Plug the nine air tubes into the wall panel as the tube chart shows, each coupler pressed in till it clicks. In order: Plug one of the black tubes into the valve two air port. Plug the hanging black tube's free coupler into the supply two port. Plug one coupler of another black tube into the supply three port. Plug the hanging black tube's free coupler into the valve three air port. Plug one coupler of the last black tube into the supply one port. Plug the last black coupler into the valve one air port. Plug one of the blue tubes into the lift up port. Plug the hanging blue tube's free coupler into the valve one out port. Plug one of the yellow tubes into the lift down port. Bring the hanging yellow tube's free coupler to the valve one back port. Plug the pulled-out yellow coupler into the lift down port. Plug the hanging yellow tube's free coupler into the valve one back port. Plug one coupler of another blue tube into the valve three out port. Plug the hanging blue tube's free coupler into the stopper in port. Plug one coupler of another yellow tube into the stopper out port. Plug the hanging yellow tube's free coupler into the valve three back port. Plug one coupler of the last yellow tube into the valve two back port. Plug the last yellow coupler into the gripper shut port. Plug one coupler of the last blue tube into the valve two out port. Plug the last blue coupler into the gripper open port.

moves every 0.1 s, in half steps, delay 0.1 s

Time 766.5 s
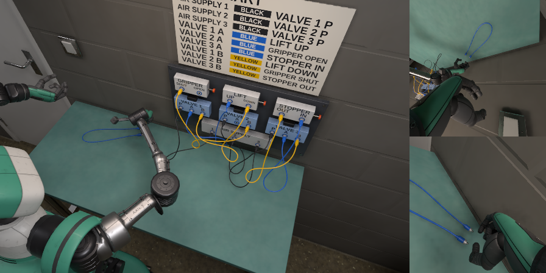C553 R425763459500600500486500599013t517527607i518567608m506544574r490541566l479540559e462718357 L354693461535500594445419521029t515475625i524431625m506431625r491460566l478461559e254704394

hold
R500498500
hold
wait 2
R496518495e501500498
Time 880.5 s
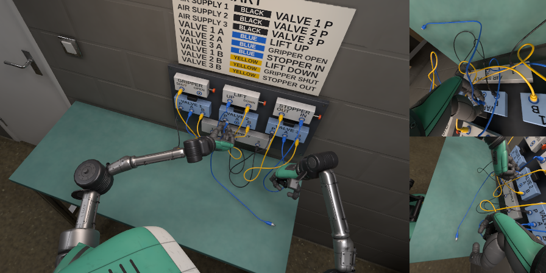C553 R563720354512595471437530572012t517528607i517566608m506543574r490541566l479539559e582702278 L516711415534500594445419521002t515464624i525445626m505447625r490457556l478458551e408704361

L527532484
L518526488
L509516489
L504508493
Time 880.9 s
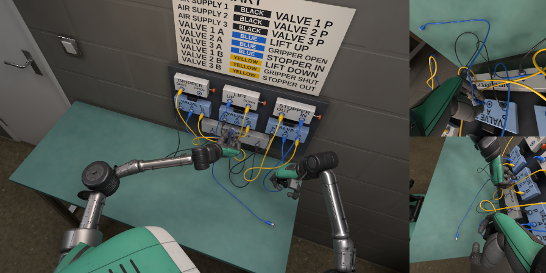C553 R563720354512595471437530572012t517528607i517566608m506543574r490541566l479539559e582702278 L522717413534500594445419521002t515464624i525445626m505447625r490457556l478458551e412707361

L501504496500502500500
hold
hold
L500498500
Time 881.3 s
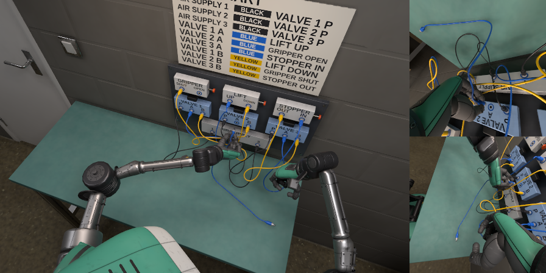C553 R563720354512595471437530572012t517528607i517566608m506543574r490541566l479539559e582702278 L522719412535500594445419521002t515464624i525445626m505447625r490457556l478458551e412708361

hold
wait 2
L506500523503498499500
L512500544506496499500t501486495i497508497m500506497
L514502538506496499500
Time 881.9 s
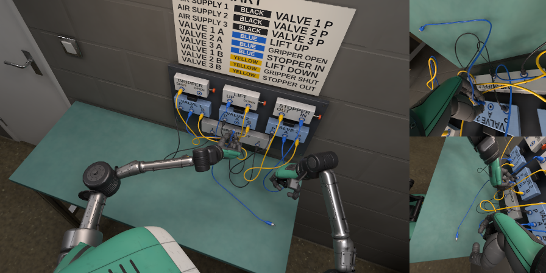C553 R563720354512595471437530572012t517528607i517566608m506543574r490541566l479539559e582702278 L523718414535499594445419520002t515464624i525445626m505447625r490457556l478458551e413708361

L509500520
L506498509
L503498507
L502500508
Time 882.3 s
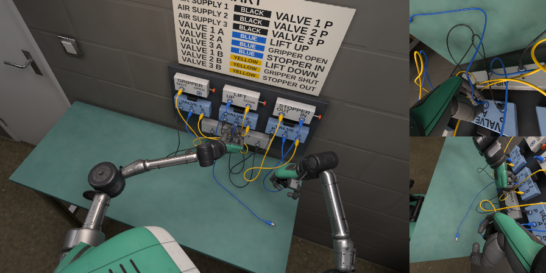C553 R563720354512595471437530572012t517528607i517566608m506543574r490541566l479539559e582702278 L525719419533497594444419517002t515463624i525445626m506447625r490457556l478458551e417708360

L503500509
L503500509
L502500511
hold
